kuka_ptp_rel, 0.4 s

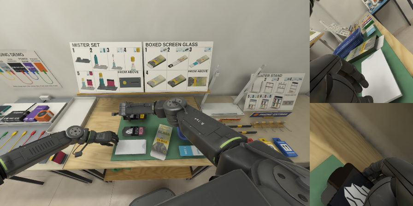R joints 71 2 -102 54 41 -62 88, 637 3 57, 0 0 -100, 97 -26 1, 74, tips 13 -4 105, 18 83 105, 3 81 105, -11 82 102, -24 78 90. L joints 65 50 -98 92 134 -43 -89, 442 124 74, -2 -26 -96, 9 96 -27, 14, tips 13 -26 104, 18 -52 105, 3 -53 105, -11 -54 102, -23 -55 92. Torso joints 769. Base. Camera 132 -23 662, 67 -22 -71, -31 -95 0

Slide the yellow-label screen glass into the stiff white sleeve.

R: PTP_REL {A1 2.76, A2 10.88, A3 -1.52, A4 16.94, A5 -0.28, A6 5.42, A7 -8.15}
R: GRIP(59.2)
L: PTP_REL {A1 -4.01, A2 -2.40, A3 1.36, A4 -4.79, A5 0.67, A6 -0.20, A7 -4.00}
L: GRIP(13.9)
